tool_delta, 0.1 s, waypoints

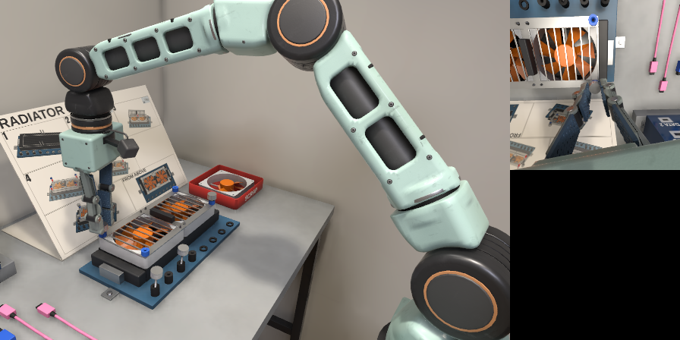R -256 401 592, 0 100 0, -22 0 -98, 19. Base. Camera 505, 4 42 91, 100 -9 0

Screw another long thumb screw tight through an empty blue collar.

R500500499500500580493 B499500500
